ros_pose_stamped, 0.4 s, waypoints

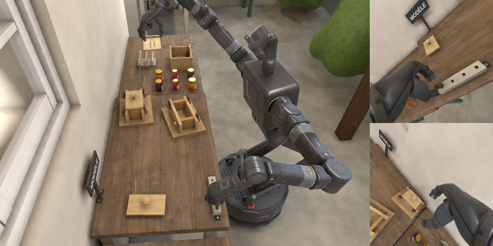R 558 -246 423, 0 1 -100, 99 17 0, 69, tips 15 5 125, 24 89 126, 6 89 125, -10 40 66, -21 39 59. L 446 477 91, 0 0 -100, -99 17 0, 25, tips 15 -27 125, 23 -67 125, 7 -67 125, -10 -40 66, -21 -39 59. Base. Camera 693 1004 1035, -16 -71 -69, -97 23 -1
right_pose: {position: {x: 0.5578, y: -0.2463, z: 0.4229}, orientation: {x: -0.646, y: -0.764, z: -0.003, w: 0.001}}
right_gripper: {position: 0.0692}
right_thumb: {thumb_x: 0.0148, thumb_y: 0.0048, thumb_z: 0.1246}
right_index: {index_x: 0.0236, index_y: 0.0888, index_z: 0.1255}
right_middle: {middle_x: 0.0060, middle_y: 0.0892, middle_z: 0.1253}
right_ring: {ring_x: -0.0102, ring_y: 0.0400, ring_z: 0.0662}
right_little: {little_x: -0.0213, little_y: 0.0393, little_z: 0.0594}
left_pose: {position: {x: 0.4462, y: 0.4770, z: 0.0907}, orientation: {x: 0.645, y: -0.764, z: 0.002, w: 0.000}}
left_gripper: {position: 0.0251}
left_thumb: {thumb_x: 0.0149, thumb_y: -0.0266, thumb_z: 0.1246}
left_index: {index_x: 0.0233, index_y: -0.0669, index_z: 0.1252}
left_middle: {middle_x: 0.0067, middle_y: -0.0665, middle_z: 0.1255}
left_ring: {ring_x: -0.0103, ring_y: -0.0399, ring_z: 0.0661}
left_little: {little_x: -0.0213, little_y: -0.0390, little_z: 0.0594}
base: {forward: 0.0000, left: 0.0000, turn_left: 0.000}

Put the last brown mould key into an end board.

right_pose: {position: {x: 0.5578, y: -0.2464, z: 0.4229}, orientation: {x: -0.646, y: -0.764, z: -0.003, w: 0.002}}
right_thumb: {thumb_x: 0.0148, thumb_y: 0.0054, thumb_z: 0.1246}
right_index: {index_x: 0.0236, index_y: 0.0889, index_z: 0.1255}
right_middle: {middle_x: 0.0060, middle_y: 0.0894, middle_z: 0.1253}
right_ring: {ring_x: -0.0103, ring_y: 0.0402, ring_z: 0.0655}
right_little: {little_x: -0.0216, little_y: 0.0396, little_z: 0.0593}
left_pose: {position: {x: 0.4476, y: 0.4762, z: 0.0893}, orientation: {x: 0.646, y: -0.763, z: 0.002, w: 0.000}}
left_gripper: {position: 0.0236}
left_thumb: {thumb_x: 0.0149, thumb_y: -0.0297, thumb_z: 0.1246}
left_index: {index_x: 0.0233, index_y: -0.0650, index_z: 0.1252}
left_middle: {middle_x: 0.0067, middle_y: -0.0636, middle_z: 0.1255}
left_ring: {ring_x: -0.0104, ring_y: -0.0400, ring_z: 0.0656}
left_little: {little_x: -0.0214, little_y: -0.0395, little_z: 0.0591}
base: {forward: 0.0000, left: 0.0002, turn_left: 0.000}
